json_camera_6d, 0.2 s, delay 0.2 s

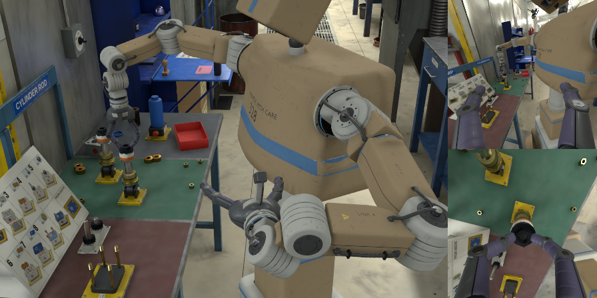R -341 -15 1785, 4 89 46, 99 -9 9, 23, tips 0 -19 144, 0 21 145. L 36 70 1014, -18 -38 91, 98 -6 17, 126, tips 0 75 146, 0 -74 147. Base. Camera 1013, -3 -89 -46
{"right": {"position": [-0.341, -0.015, 1.785], "rotation": [-0.127, -0.455, 0.881, 0.991, -0.094, 0.094], "gripper": 0.023, "thumb": [0.000, -0.019, 0.144], "index": [0.000, 0.021, 0.145]}, "left": {"position": [0.036, 0.070, 1.014], "rotation": [0.010, -0.922, -0.386, 0.984, -0.059, 0.166], "gripper": 0.126, "thumb": [0.000, 0.075, 0.146], "index": [0.000, -0.074, 0.147]}, "base": [0.000, 0.000, 0.000]}

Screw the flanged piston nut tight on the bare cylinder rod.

{"right": {"position": [-0.341, -0.015, 1.782], "rotation": [0.702, -0.351, 0.620, 0.711, 0.299, -0.636], "gripper": 0.009, "thumb": [0.000, 0.005, 0.134], "index": [0.000, -0.016, 0.126]}, "left": {"position": [0.036, 0.070, 1.014], "rotation": [0.011, -0.923, -0.386, 0.984, -0.058, 0.166], "gripper": 0.126, "thumb": [0.000, 0.075, 0.146], "index": [0.000, -0.074, 0.147]}, "base": [0.000, 0.000, 0.000]}
